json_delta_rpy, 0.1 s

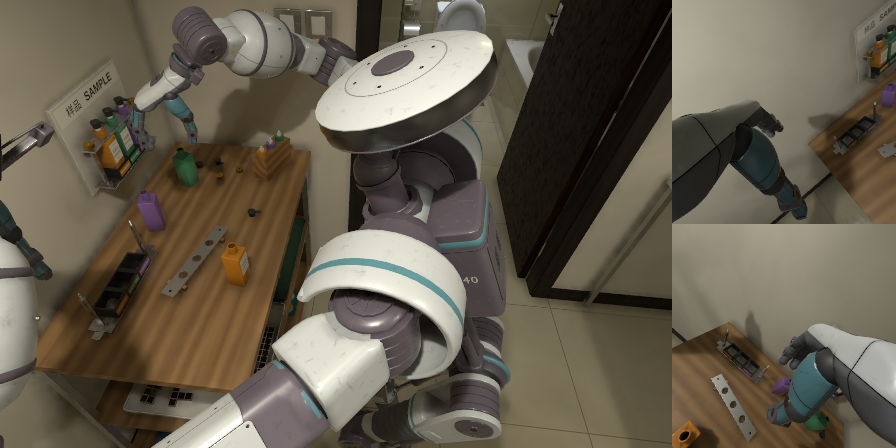R 642 -130 1227, 0 -1 -100, 92 40 0, 75, tips 22 9 154, 34 103 155, 9 106 154. L 608 307 1306, 0 0 -100, -100 0 0, 119, tips 22 14 152, 30 -130 154, 6 -130 154. Base. Camera 31 528 1761, 21 -68 -70, -95 -30 1

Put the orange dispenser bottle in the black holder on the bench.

{"right": {"position": {"x": -14.3, "y": 4.4, "z": -20.3}, "rotation": {"roll": 0.2, "pitch": -0.3, "yaw": 3.5}, "grip": 0.47, "thumb": {"thumb_x": 0.0, "thumb_y": 1.8, "thumb_z": 0.1}, "index": {"index_x": 0.0, "index_y": -3.6, "index_z": 0.1}, "middle": {"middle_x": -0.8, "middle_y": -3.5, "middle_z": 0.0}}}
